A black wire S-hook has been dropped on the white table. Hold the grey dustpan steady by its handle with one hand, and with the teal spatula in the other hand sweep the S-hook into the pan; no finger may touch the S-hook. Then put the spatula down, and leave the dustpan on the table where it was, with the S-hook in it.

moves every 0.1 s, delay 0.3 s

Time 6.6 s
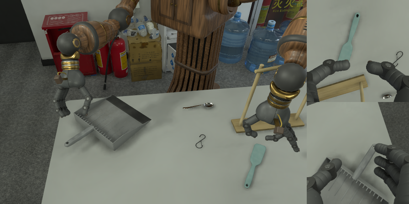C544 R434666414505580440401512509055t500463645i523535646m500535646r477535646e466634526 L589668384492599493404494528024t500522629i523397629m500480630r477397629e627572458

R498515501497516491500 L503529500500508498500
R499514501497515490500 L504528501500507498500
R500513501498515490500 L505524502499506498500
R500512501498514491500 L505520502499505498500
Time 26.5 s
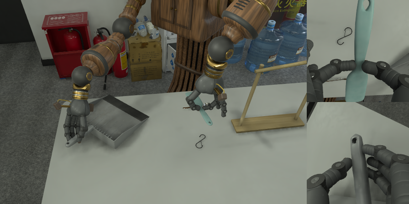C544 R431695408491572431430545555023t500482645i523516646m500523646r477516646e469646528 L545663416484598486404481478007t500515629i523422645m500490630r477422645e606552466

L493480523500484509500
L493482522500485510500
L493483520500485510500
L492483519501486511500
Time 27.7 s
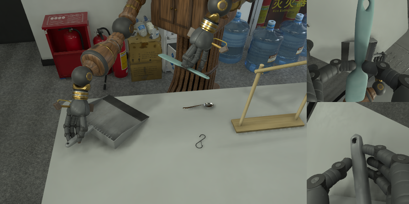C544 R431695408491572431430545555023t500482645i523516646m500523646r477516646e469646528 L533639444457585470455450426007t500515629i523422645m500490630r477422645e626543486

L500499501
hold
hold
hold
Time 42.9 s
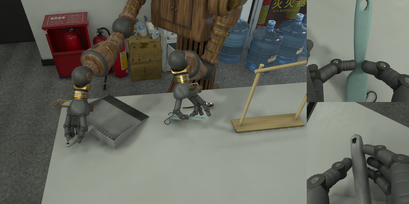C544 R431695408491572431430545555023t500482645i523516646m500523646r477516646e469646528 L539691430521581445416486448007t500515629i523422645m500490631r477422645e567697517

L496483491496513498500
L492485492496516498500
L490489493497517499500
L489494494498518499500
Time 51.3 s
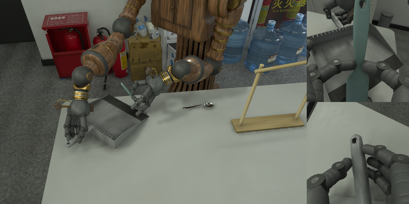C544 R431695408491572431430545555023t500482645i523516646m500523646r477516646e469646528 L480682451412537471468498595007t500515629i523422645m500490631r477422645e577700528

L488497491499501502500
L488497491499501502500
R501499500 L488497491499500502500
L487498492499500503500
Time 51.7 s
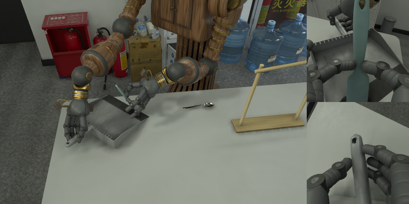C544 R431694408491572431430545555023t500482645i523516646m500523646r477516646e469646528 L475681446412534468465498594007t500515629i523422645m500490631r477422645e572699527

L487500492498501503500
L487500492498502502500
L487501492499502502500
R501498501 L489500493499502503500
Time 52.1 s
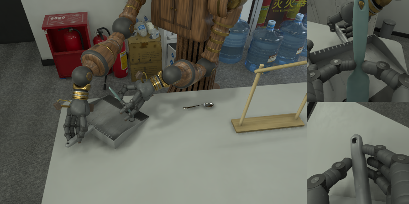C544 R431695408491572431430545555023t500482645i523516646m500523646r477516646e469646528 L469680442410531468466498594007t500515629i523422645m500490631r477422645e568698523

R500498501 L490500494
R498500501 L490500495499501502500
L492500497t500492495m500512493
L497499499500501501500
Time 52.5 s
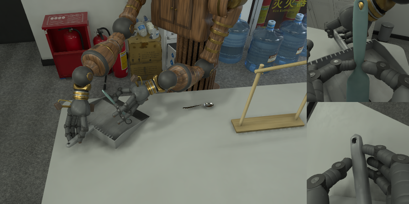C544 R432694408491572431430545555023t500482645i523516646m500523646r477516646e469646528 L464680439408527470469499595007t500515629i523422645m500490631r477422645e566697519

hold
R501498500 L501499501500500500500
hold
R501499500 L501500500
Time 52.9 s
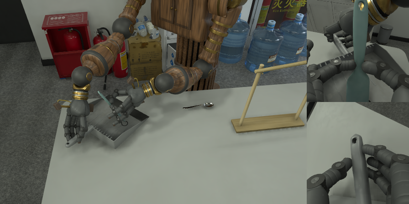C544 R431695408491572431430545555023t500482645i523516646m500523646r477516646e469646528 L460680437408525471470499595007t500515629i523422645m500490631r477422645e564696517

hold
hold
L502498501
L503496502
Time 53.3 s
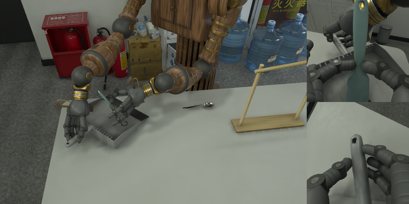C544 R431695408491572431430545555023t500482645i523516646m500523646r477516646e469646528 L461680437408525472470499596007t500515629i523422645m500490631r477422645e564696517

L505492503500500499500
L507487503500500498500
L509482502501499495500
R500499500 L512481499502499491500
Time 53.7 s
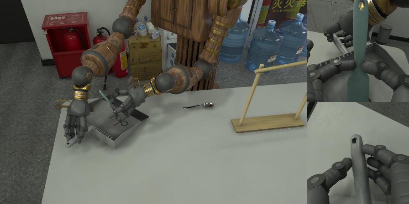C544 R431695408491572431430545555023t500482645i523516646m500523646r477516646e469646528 L461680437408525472470499595007t500515629i523422645m500490631r477422645e564696517

R500499499 L517485493503498486500
L521491487504498483500
L523494483504498482500
L524496482504497482500
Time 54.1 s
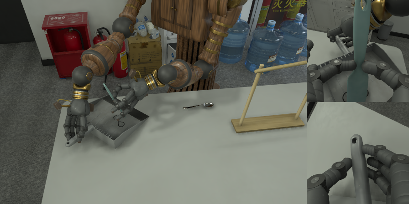C544 R431694409491572431430545555023t500482645i523516646m500523646r477516646e469646528 L465673438410533471470500595007t500515629i523422645m500490630r477422645e563695514

L524499481504497481500
L524502481505497481500
L524506480505498481500
L525508479504498481500
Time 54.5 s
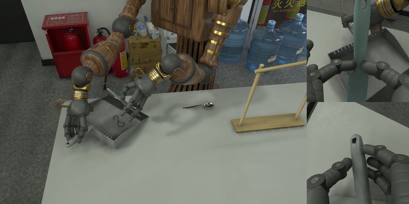C544 R431694408491572431430545555023t500482645i523516646m500523646r477516646e469645528 L475671431423557471466502594007t500515629i523422645m500490630r477422645e563691501

L526510478504498481500
L527513477504497482500
L526516476504497482500
L526518475504497482500
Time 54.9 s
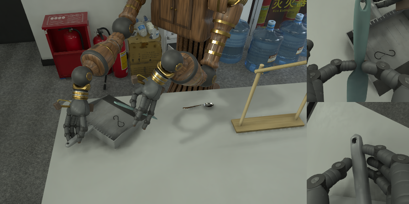C544 R431695408491572431430545555023t500482645i523516646m500523646r477516646e469646528 L486674422443578473464506593007t500515629i523422645m500490630r477422645e562684488

L527521476503498483500
L526525476503498484500
R499500501 L522529476503498487500
R499500500 L517530479502499490500
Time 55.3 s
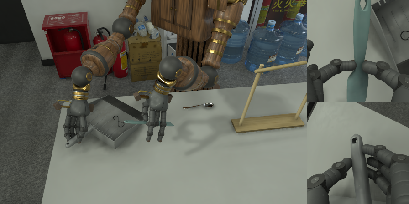C544 R431695408491572431430545555023t500482645i523516646m500523646r477516646e469646528 L499681412467592477462509592007t500515629i523422645m500490630r477422645e562678479

L513523485501499493500
L509515492
L504507497499500499500
L502502500
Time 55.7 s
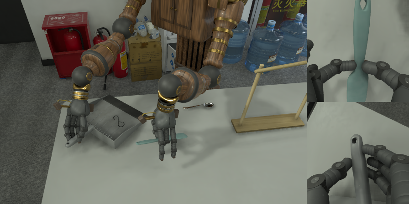C544 R431695408491572431430545555023t500482645i523516646m500523646r477516646e469646528 L509694402487597482462512592007t500515629i523422645m500490630r477422645e563675474

hold
hold
hold
R501499500 L501499500t500491494m500511495
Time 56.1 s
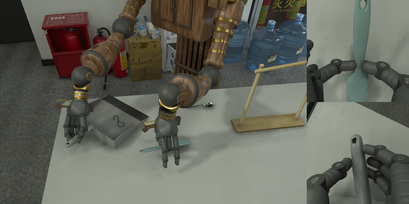C544 R431695408491572431430545555023t500482645i523516646m500523646r477516646e469646528 L511698399490598481462513592007t500515629i523422645m500490630r477422645e563675474

R502499499 L501501499501500498500
L501504500502500496500
L500507501504500494500
L499511501506500492500
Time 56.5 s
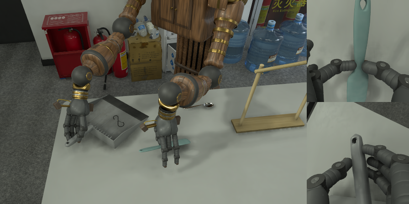C544 R431695409491572431430545555023t500482645i523516646m500523646r477516646e469646528 L511698399490598481462514592007t500515629i523422645m500490630r477422645e563675474

L499512500505500493500
R499500501 L499511501503500495500
L500509501
L500508501
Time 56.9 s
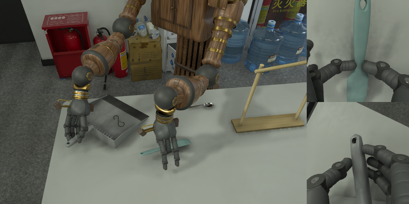C544 R431694408491572431430545555023t500482645i523516646m500523646r477516646e469646528 L512702399498599487463511592007t500515629i523422645m500490631r477422645e559672473

L501506500
R500499500 L500504500
hold
hold
